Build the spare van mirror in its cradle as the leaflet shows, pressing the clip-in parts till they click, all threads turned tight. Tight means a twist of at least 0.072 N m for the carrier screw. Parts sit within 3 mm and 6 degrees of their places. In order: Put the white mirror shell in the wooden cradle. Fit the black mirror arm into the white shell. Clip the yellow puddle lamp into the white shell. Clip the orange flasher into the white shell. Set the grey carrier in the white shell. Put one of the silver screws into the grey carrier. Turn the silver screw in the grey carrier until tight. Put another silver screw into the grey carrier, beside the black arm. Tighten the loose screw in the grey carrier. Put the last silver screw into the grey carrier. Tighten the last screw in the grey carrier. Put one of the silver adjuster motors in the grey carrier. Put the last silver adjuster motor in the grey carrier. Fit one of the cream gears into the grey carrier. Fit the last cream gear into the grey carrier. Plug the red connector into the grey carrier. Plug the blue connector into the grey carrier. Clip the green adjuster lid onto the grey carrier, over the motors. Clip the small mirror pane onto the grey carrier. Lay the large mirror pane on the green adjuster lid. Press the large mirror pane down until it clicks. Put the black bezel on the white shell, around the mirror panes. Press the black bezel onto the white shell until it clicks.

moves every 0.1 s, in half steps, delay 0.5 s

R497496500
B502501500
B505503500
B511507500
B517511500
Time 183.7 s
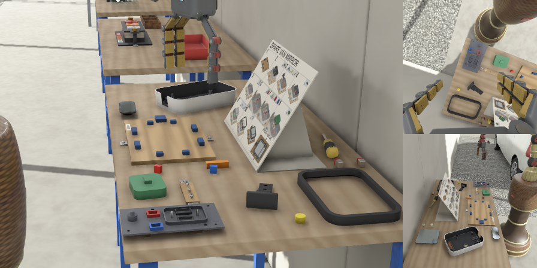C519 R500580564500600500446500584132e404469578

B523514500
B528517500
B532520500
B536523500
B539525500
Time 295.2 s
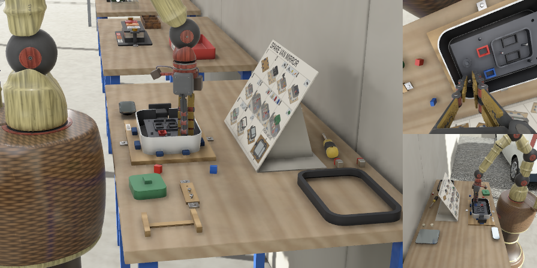C519 R492649676500600500491500600012e432495665

R505498497498382499500
R505498497498390499495
R501498498500428500500
R498498499500470500500
R498498499
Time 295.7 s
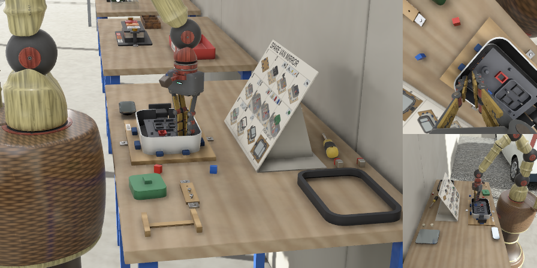C519 R493649675500600500409500542012e433495664

hold
R498496499500500500497
hold
hold
R498496499500508500500
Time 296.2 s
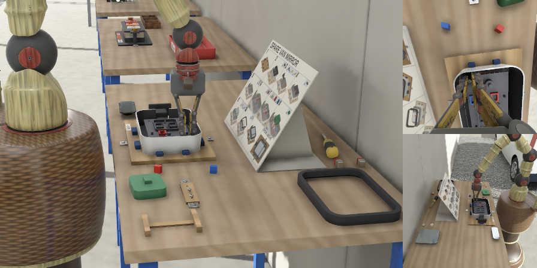C519 R494650675500600500400500490008e434495665

R496496499500546500500
R494498500500590500500
R493498502500614500500
R492498503500618500500
R493498505500618500500
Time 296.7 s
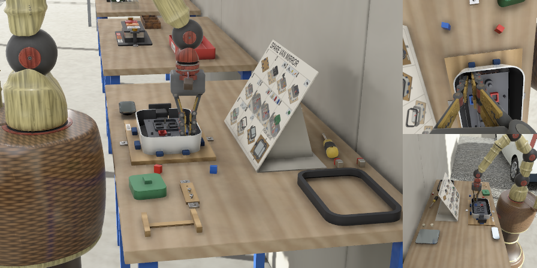C519 R494650675500600500400500492008e434495664

R493498505500620500500
R495498506500620500500
R495498506500618500500
R498498506500618500500
R498498506500620500500
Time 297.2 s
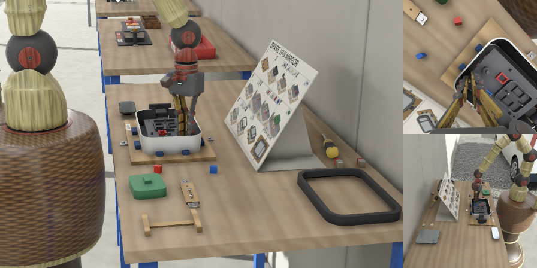C519 R492650675500600500441500581008e433495665

R500498506500620500500
R500498506500618500500
R503498505500618500500
R505498504500620500500
R506498502500620500500
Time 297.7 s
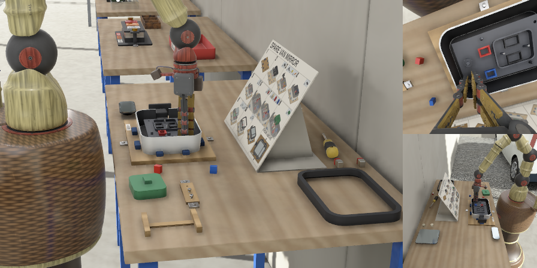C519 R492650677500600500531500595008e433495665

R506498500500620500500
R506498500500620500500
R504498498500612500505
R503498497500572500500
R501498498500530500500
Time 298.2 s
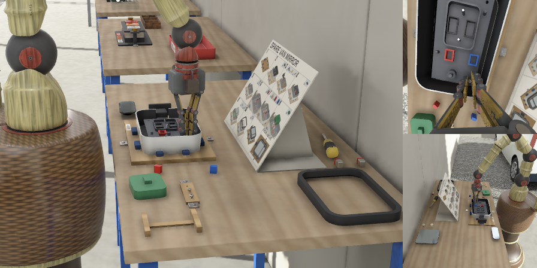C519 R493650678500600500599500511008e434495666

hold
hold
R498498499
R496498499500490500500
R494498500500452500500
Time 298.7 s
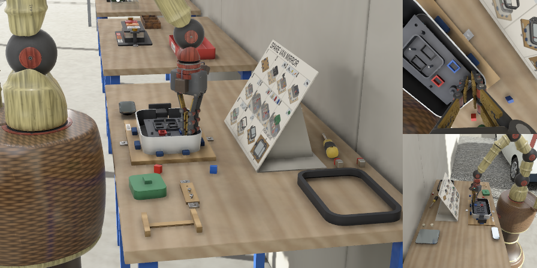C519 R494650678500600500586500449008e434496666

R493496502500410500500
R492496501500386500500
R491496498500382500500
R493498496500382500500
R493498496501382498500
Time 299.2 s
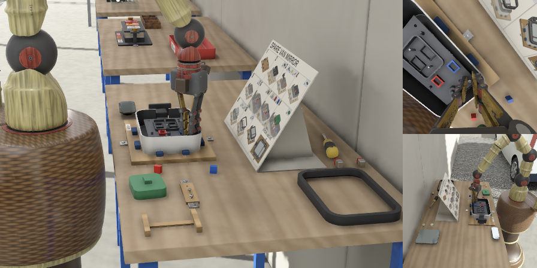C519 R494649678500600500595500468013e434495666

R493498496500380500500
R492496493500380500500
R495496493500380500500
R497498492500382500500
R498498493500382500500
